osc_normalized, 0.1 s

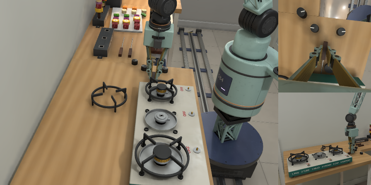R 580 51 32, -2 -5 -100, -91 41 0, 15. Base. Camera 1056 1087 743, -30 -75 -59, -94 32 7

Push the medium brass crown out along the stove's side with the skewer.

[0.023, 0.016, 0.000, 0.000, 0.000, 0.044, 0.88, 0.000, 0.000, 0.000]
